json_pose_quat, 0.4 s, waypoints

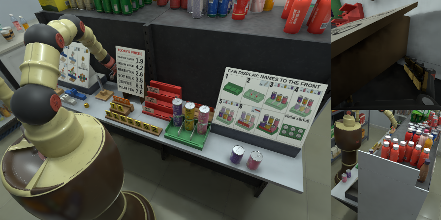R 623 366 918, 38 -55 -74, -23 72 -65, 115. Base. Camera 33 -592 1702, 48 54 -69, 70 -71 -6
{"arm": {"position": [0.623, 0.366, 0.918], "rotation": [0.145, -0.176, 0.916, -0.329], "gripper": 0.115}, "base": [0.000, 0.000, 0.000]}

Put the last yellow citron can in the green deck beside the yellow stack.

{"arm": {"position": [0.605, 0.416, 0.929], "rotation": [0.151, -0.190, 0.913, -0.328]}}
